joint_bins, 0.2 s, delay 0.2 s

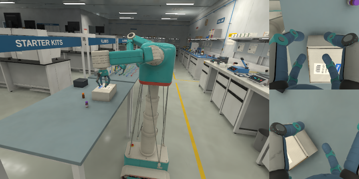R joints 100 63 -124 144 25 -69 -55, 395 -249 185, 64 -1 -77, -77 2 -64, 50, tips 0 -31 123, 96 0 109, 0 31 123, -96 0 109. L joints 75 51 -74 113 84 -85 -58, 402 168 181, 0 0 -100, 71 70 0, 50, tips 0 32 123, 32 0 123, 0 -32 123, -32 0 123. Torso joints 563. Base. Camera 45 1132 538, 10 -93 -36, -99 -13 4

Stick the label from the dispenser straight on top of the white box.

done
